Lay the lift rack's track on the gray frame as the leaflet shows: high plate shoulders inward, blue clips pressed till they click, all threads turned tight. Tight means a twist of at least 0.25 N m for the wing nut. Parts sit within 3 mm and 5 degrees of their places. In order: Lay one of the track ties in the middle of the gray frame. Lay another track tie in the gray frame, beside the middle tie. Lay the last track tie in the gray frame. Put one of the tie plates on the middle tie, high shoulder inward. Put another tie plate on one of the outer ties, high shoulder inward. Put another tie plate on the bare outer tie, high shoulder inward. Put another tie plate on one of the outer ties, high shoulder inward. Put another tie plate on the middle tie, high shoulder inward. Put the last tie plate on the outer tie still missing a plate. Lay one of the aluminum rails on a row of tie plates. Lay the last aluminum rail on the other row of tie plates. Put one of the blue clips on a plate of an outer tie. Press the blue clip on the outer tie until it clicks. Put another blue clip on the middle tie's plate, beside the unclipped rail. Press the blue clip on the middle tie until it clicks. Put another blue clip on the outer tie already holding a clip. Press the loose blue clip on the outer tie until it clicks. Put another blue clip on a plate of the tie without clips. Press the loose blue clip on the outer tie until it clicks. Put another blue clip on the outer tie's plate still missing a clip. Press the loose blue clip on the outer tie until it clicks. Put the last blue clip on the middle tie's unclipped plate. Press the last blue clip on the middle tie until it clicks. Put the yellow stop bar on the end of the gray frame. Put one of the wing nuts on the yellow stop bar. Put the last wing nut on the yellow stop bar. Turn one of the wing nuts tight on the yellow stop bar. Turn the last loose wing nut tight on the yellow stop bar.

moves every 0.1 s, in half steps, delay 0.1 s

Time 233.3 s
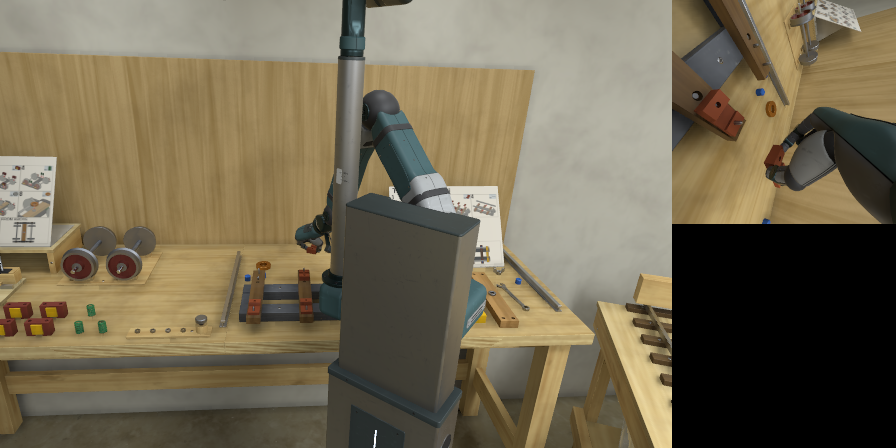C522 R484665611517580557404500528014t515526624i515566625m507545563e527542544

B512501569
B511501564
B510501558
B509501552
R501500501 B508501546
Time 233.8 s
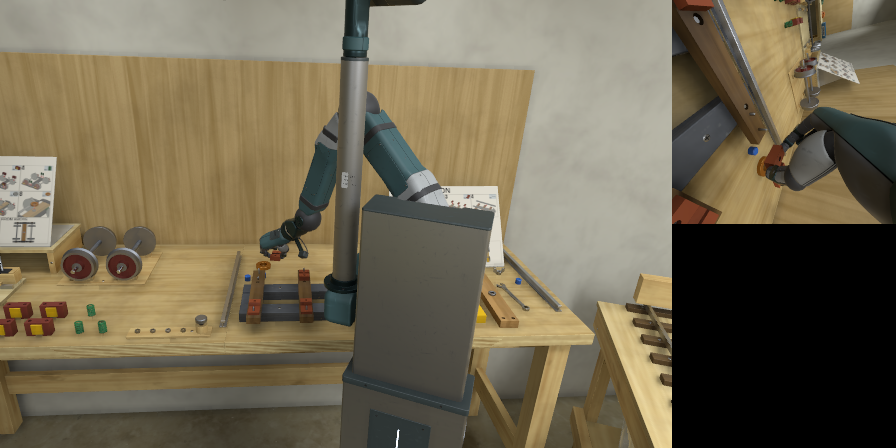C522 R457665595502580560400500503014t515526624i515566625m507545563e515542541

B506501539
B505501531
R501498499 B504501523
B503501516
R503498503
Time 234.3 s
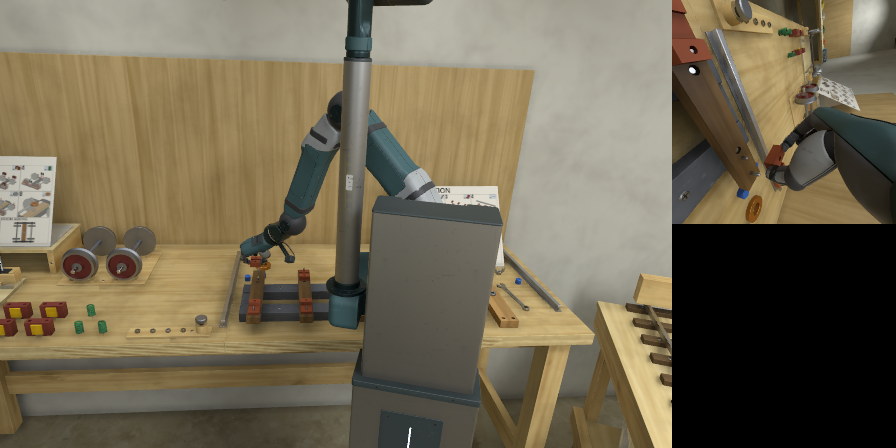C522 R444665584494580560401500490014t515526624i515566625m507545563e510542538

hold
hold
hold
R510508507499502499500 B500500500
R516518513497506500500
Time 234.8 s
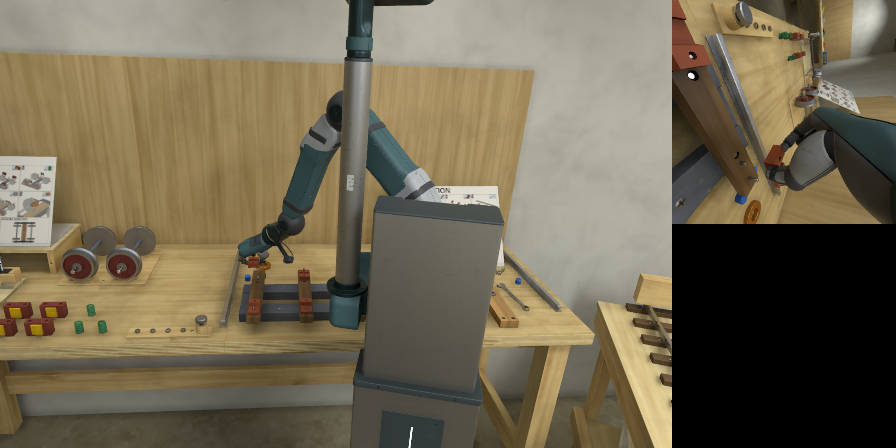C522 R444665584493580560401500488014t515526624i515566625m507545563e509542538

R516524513497506500500
R511522509
R507512504500502500500
hold
hold
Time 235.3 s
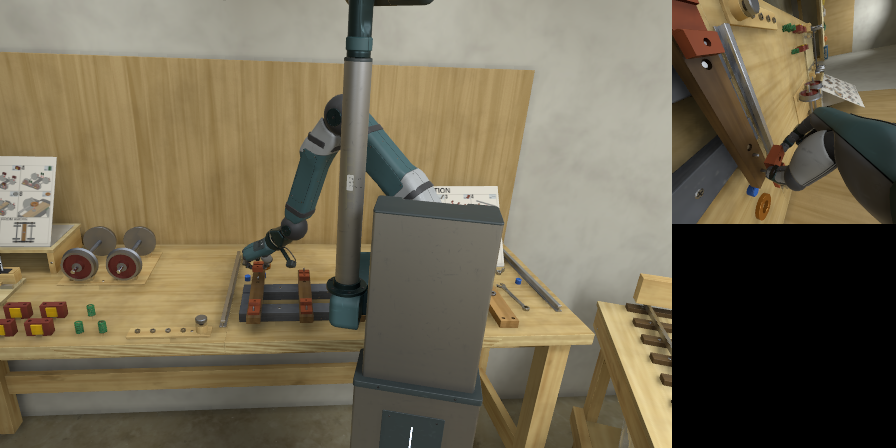C522 R447670586496581558400500492014t515526624i515566625m507545563e508544541

Rt505537484
R500500500
R500504500
R500510500
R500514500
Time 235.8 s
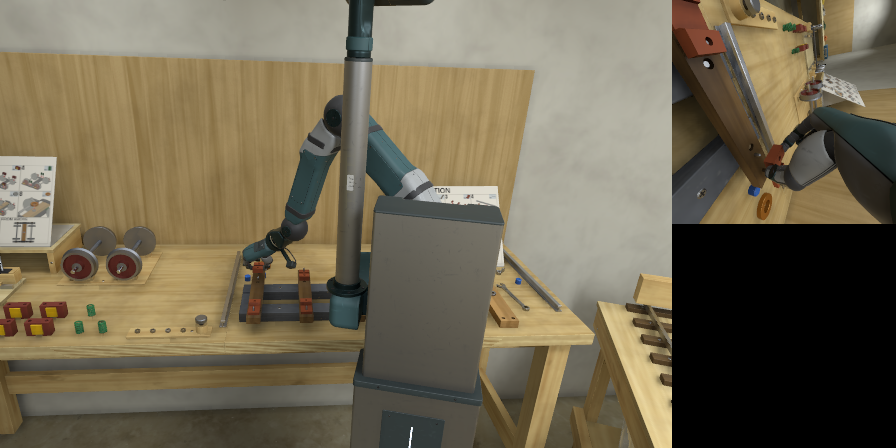C522 R447671586496581558400500492014t517526624i515566625m507545563e508545541

R500514500
R501514499
R501512499
R500512500
R500514500
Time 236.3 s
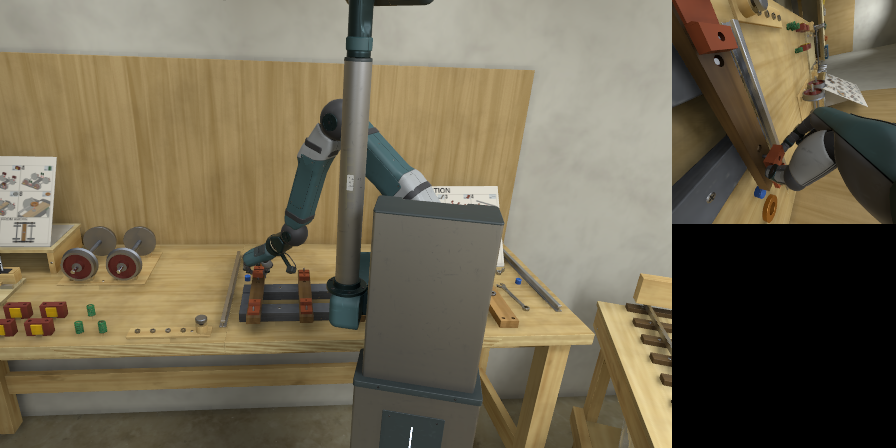C522 R447674586496581558400500492014t517526624i515566625m507545563e505548542

R501514499
R501514499
hold
hold
Rt503536484
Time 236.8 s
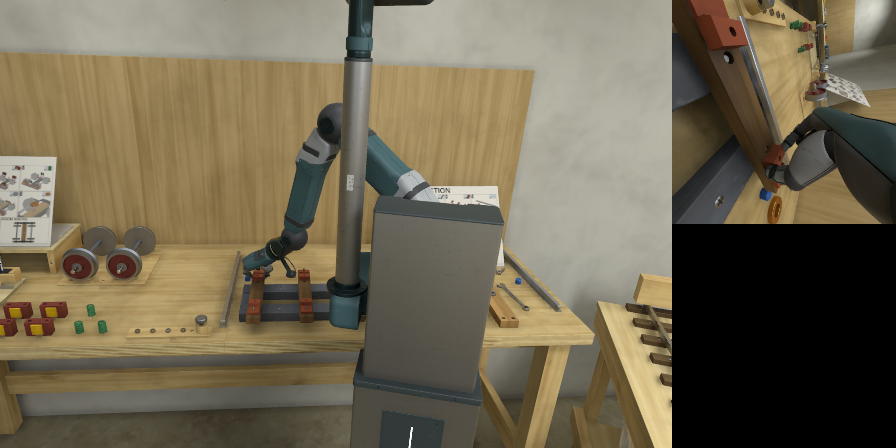C522 R447677586496581558400500492014t517526624i515566625m507545563e504550543

hold
R501502501t502528490i505472490
Rt500510498i501490498
Rt500499500i498501500
Rt500496500i498502499
Rt500495500i499504500
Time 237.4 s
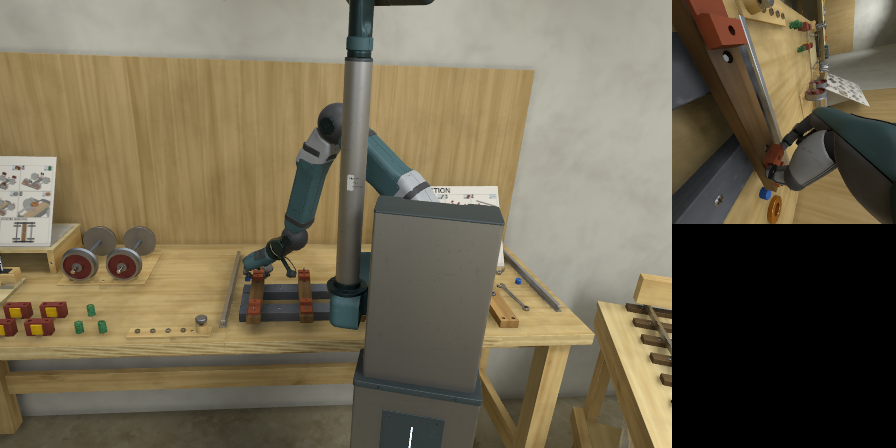C522 R447677586496581558400500492016t516525624i516568626m507545563e504550543

R500500500t500491500i500509500m500499505
R500498500t499493500m500500506
R501486501t499497500i500503500m499500507
R504476504t499507500i500495500m499500507
R507474513499504501500t500506500i500495500
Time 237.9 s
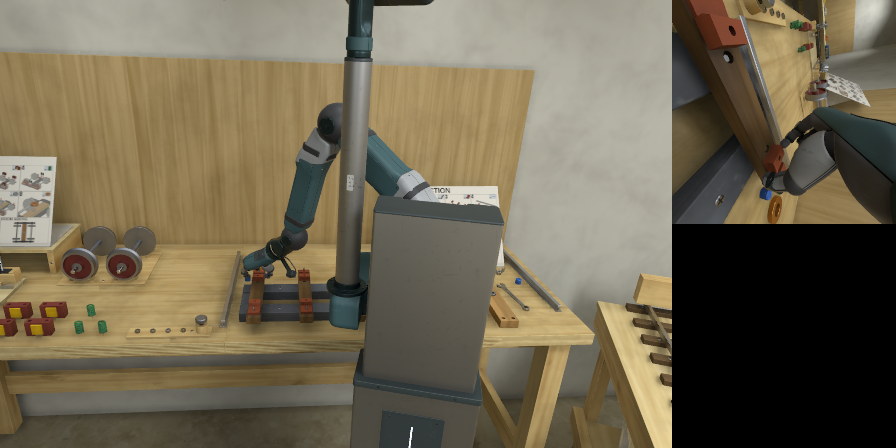C522 R447677586496581558400501492029t516517624i515577625m507544569e504550543

R510480521497508503500t500506500i500495500
R513484527496510504500t500504500i500495500
R515484530496512504500i500495500m500500501
R520484531496512504500t501508498i501491498m500500499
R522484534496514504500t500501500i500498500m500500501
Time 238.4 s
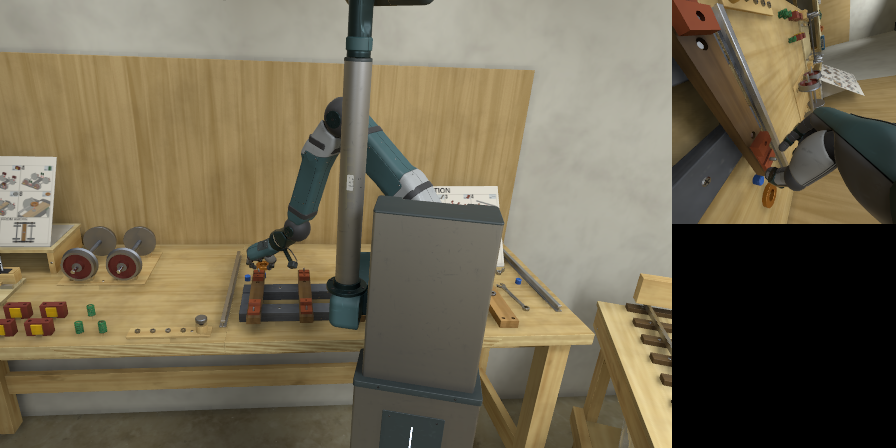C522 R450672591498582557400498500016t515525624i515569626m506544574e508546544

R528480543493518504500t501507498i501492498m500500499
R534474554491522506500t499497501i499502501m500500501
R545466565491526508500t499498501
R556462574490530510500
R565458579490534510500
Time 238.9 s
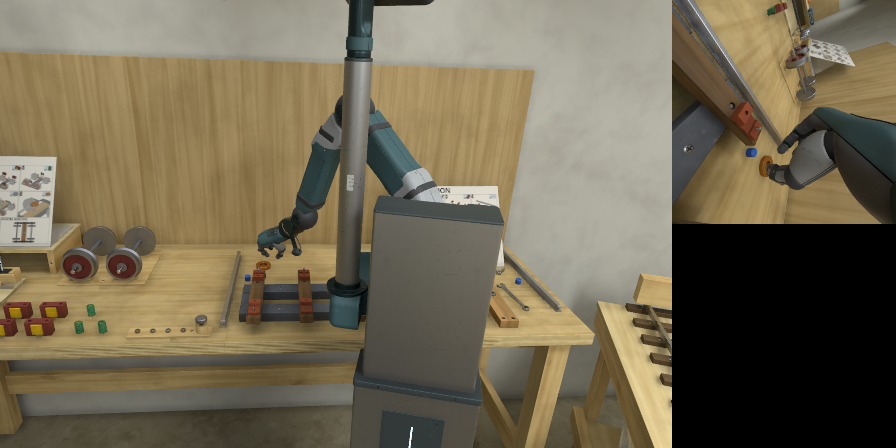C522 R457666603503586551402494517012t515528624i515565625m506543574e515542547

R569458581489534511500i500501500
R572458578490536513500
R575458575491534511500
R579458571491534511500
R582458571493534513500
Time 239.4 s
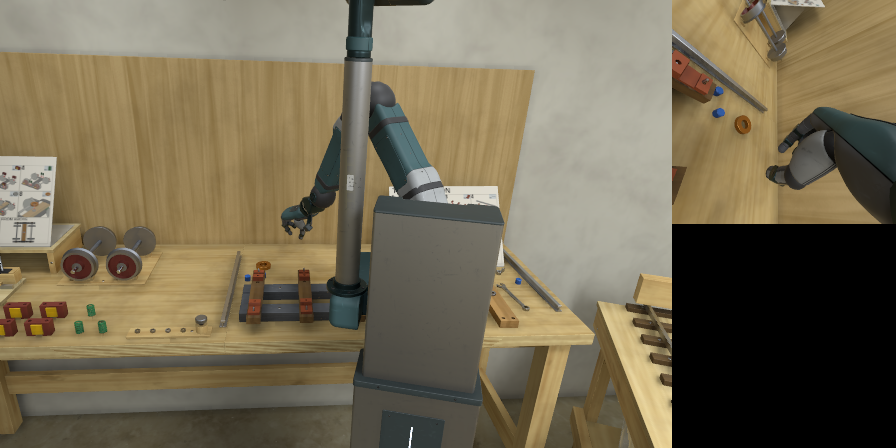C522 R475655623509591541413487548014t515526624i515567626m506544574e527537550

R585458568493536513500
R589458564493536513500
R592458561493534513500
R595458558494534514500
R596460554494534514500
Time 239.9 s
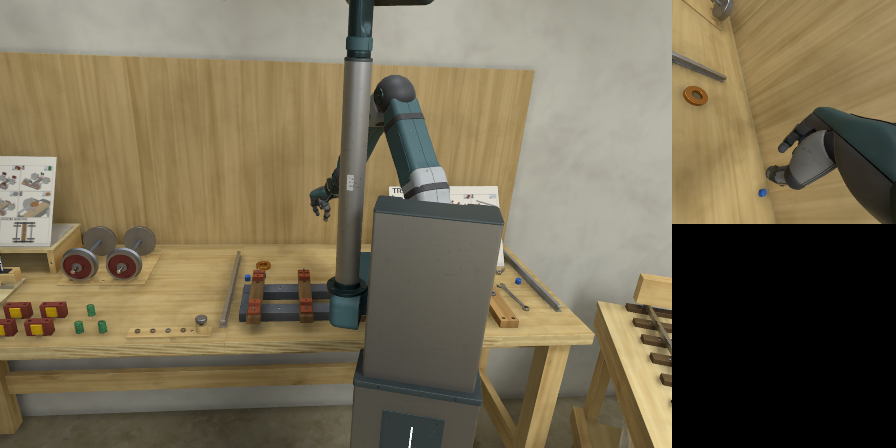C522 R496644639509595531435482573014t515526624i515567626m506544574e539533551

R599458551494534514500
R602460546494534514500
R603458544497534514500
R604460540497534514500
R607460537497534514500
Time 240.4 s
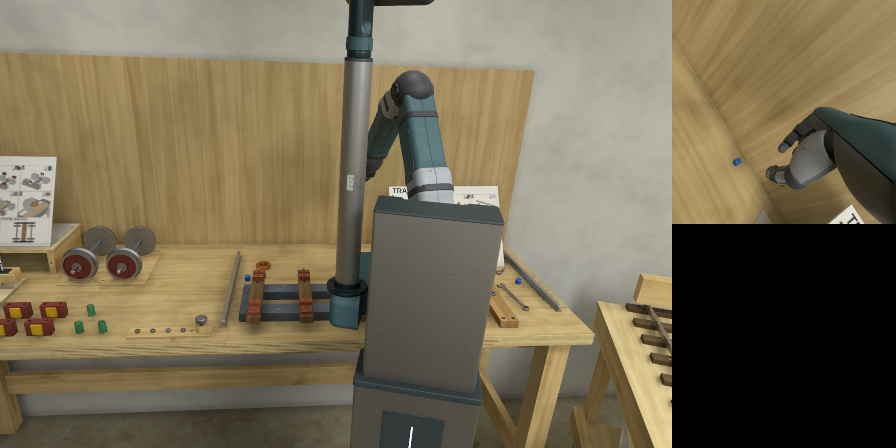C522 R521633652504597524463479591014t515526624i515567626m506544574e549530550

R609458530497534514500
R607460526499534516500
R603464522500532514500
R595470519500528511500
R583478513500524508500
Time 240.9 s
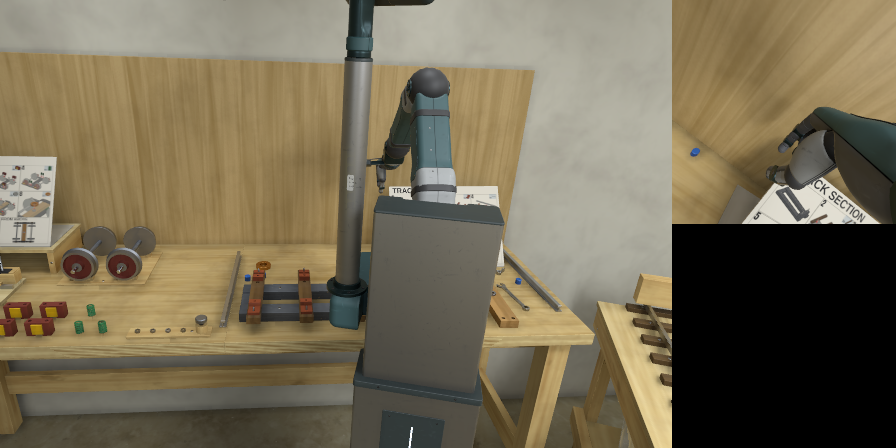C522 R547623660498598521496478598014t515526624i515567626m506544574e557528548

R576486509500522508500
R576496506501522510500
R578500505501524510500
R578504505501524510500
R578506502501522510500
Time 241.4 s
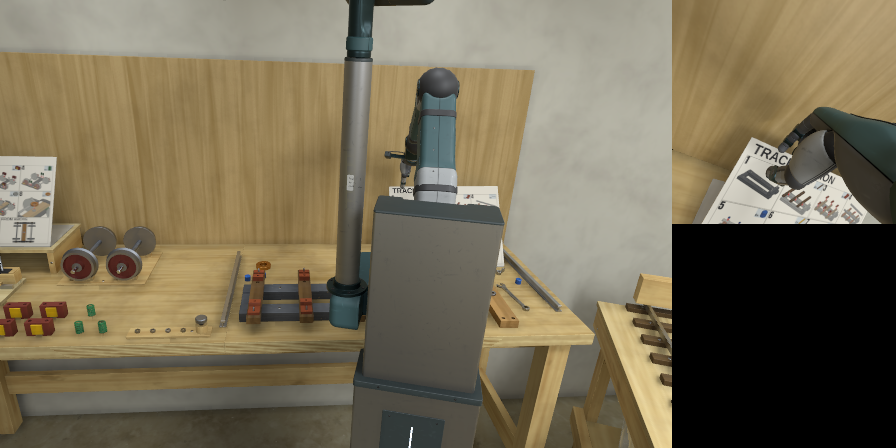C522 R567620662493597523519479596014t515526624i515567626m506544574e563528548

R576508500501522510500
R576512497501522510500
R574518495501522510500
R572522493503520508500
R572526493503520508500
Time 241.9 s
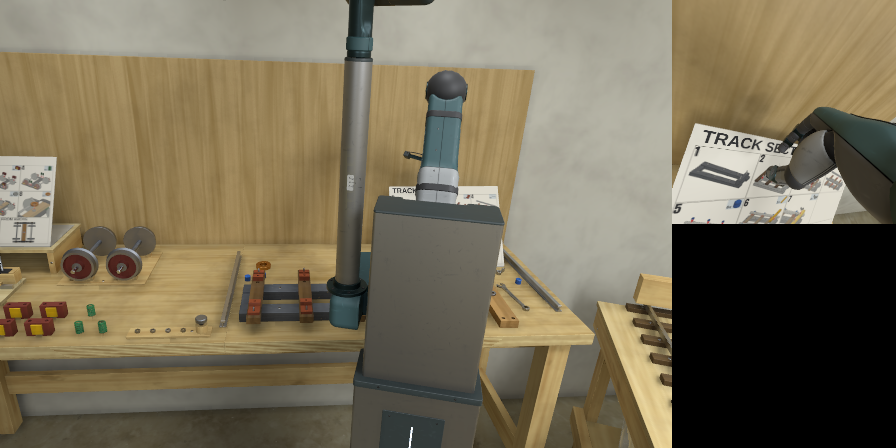C522 R586623662489596525540481590014t515526624i515567626m506544574e569530550

R574532492503520508500
R574536489503522508500
R571536486503520508500
R569536485503520508500
R569538485503520508500
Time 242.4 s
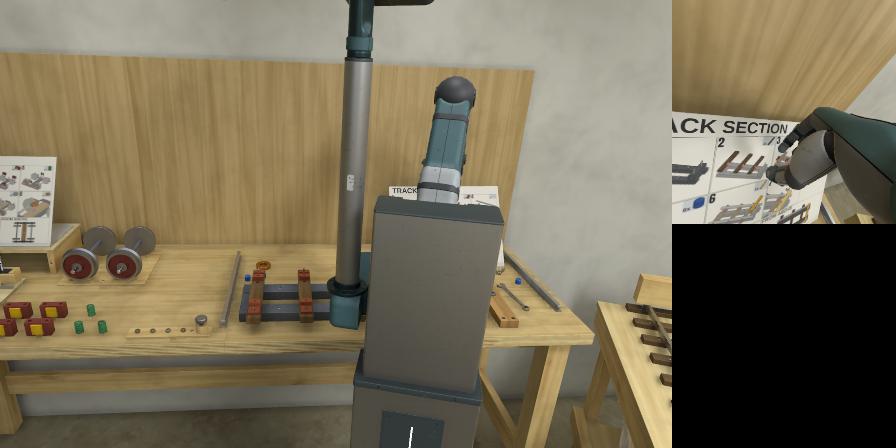C522 R604631660486594530557483580014t515526624i515567626m506544574e575533553

R572542482503522508500
R574544480503522508500
R578544476504522510500
R581548473506524509500
R585552469506526509500
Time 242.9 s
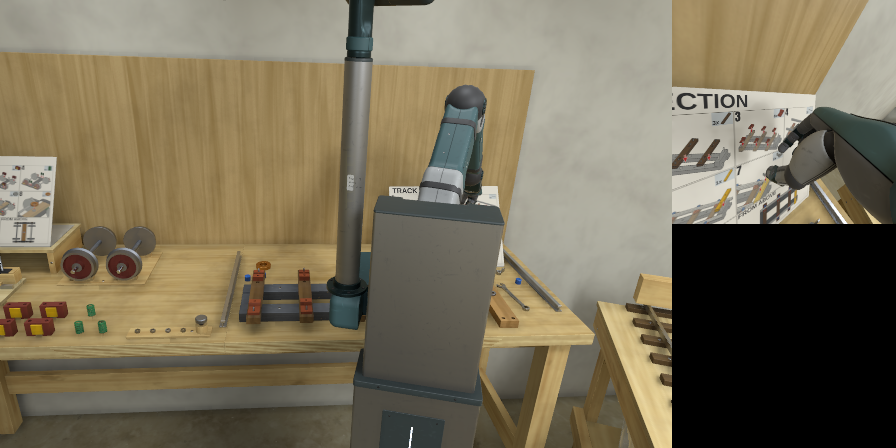C522 R622642656485592535573486567014t515526624i515567626m506544574e584539557

R588554466506526511500
R591556461507528510500
R592558457507528510500
R591558452507528510500
R589558451507528510500
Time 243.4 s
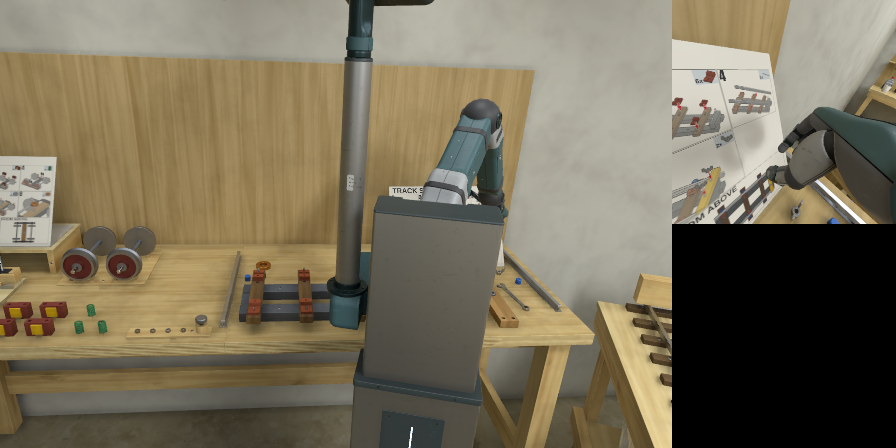C522 R644656648486589544588491546014t515526624i515567626m506544574e596547560

R586558448507528510500
R585556447508528509500
R581554445508528509500
R572550448508526509500
R555544459506518506500
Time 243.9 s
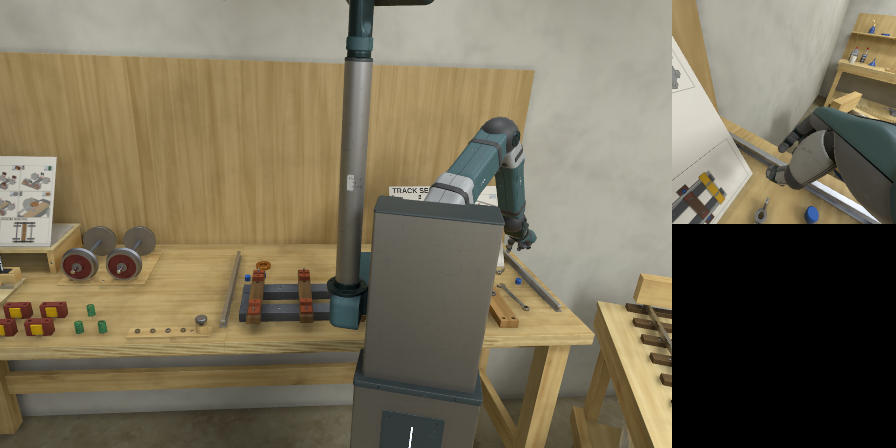C522 R666671635490584553598497522014t515526624i515567626m506544574e609558560

R537536472503512503500
R520520483
hold
hold
hold
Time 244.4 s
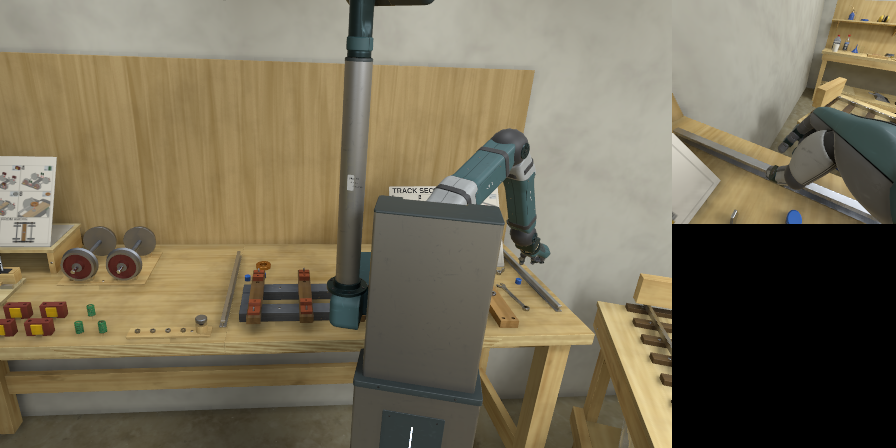C522 R675678629493582557599500512014t515526624i515567626m506544574e615564559

R501512501503502500500
R501526501
R500532503
R500530503
R500530500503502500500
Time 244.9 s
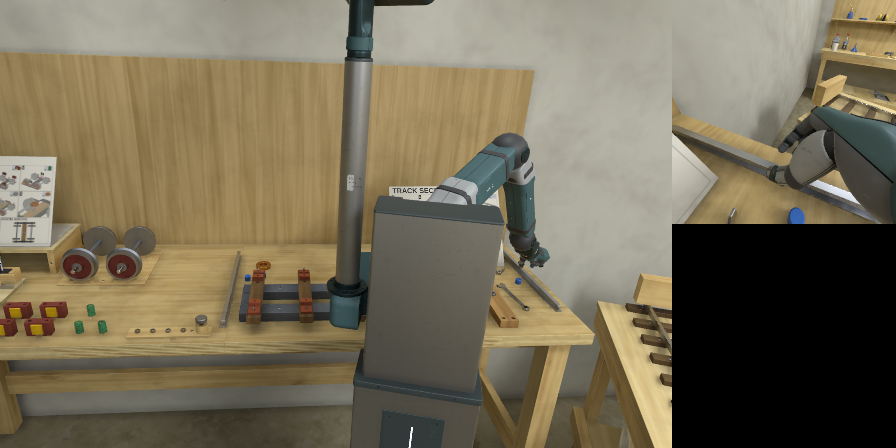C522 R675683630494582558599500511014t515526624i515567626m506544574e616568560

R499528499
R500518500500500500500
hold
hold
Rt500506500i500494500
